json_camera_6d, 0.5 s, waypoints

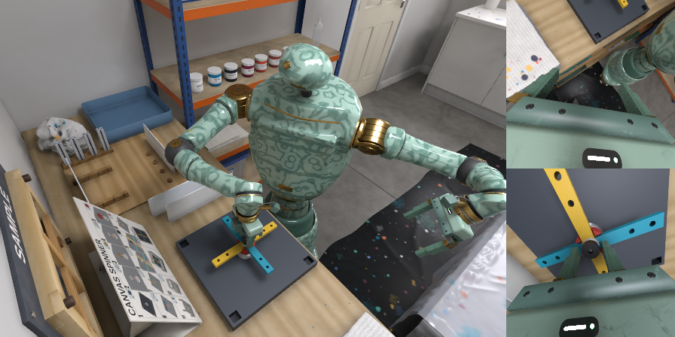R -22 223 966, -5 72 69, 48 62 -62, 42. L 434 173 810, -59 53 61, 13 -68 72, 110. Base. Camera 934, 4 -73 -68
{"right": {"position": [-0.022, 0.223, 0.966], "rotation": [0.878, -0.300, 0.373, 0.477, 0.622, -0.621], "gripper": 0.042}, "left": {"position": [0.434, 0.173, 0.810], "rotation": [-0.795, -0.505, -0.335, 0.130, -0.682, 0.720], "gripper": 0.110}, "base": [0.000, 0.000, 0.000]}

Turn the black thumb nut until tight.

{"right": {"position": [-0.022, 0.223, 0.967], "rotation": [0.894, -0.278, 0.351, 0.446, 0.633, -0.633], "gripper": 0.023}, "left": {"position": [0.434, 0.173, 0.810], "rotation": [-0.795, -0.506, -0.335, 0.130, -0.681, 0.720], "gripper": 0.110}, "base": [0.000, 0.000, 0.000]}
